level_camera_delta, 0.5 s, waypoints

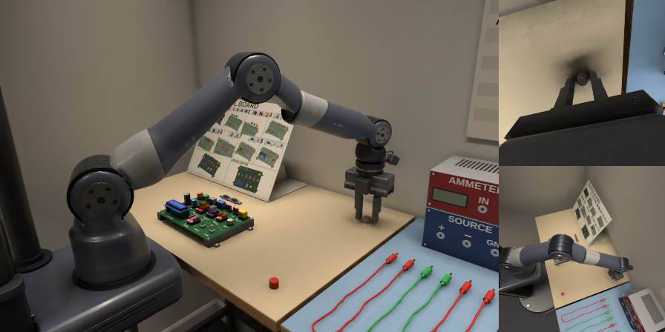R 283 447 886, 0 100 0, 75 0 -66, 33. Base. Camera 1315, -1 32 95, 100 4 0

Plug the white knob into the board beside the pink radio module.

R500502500500500500467 B500500500
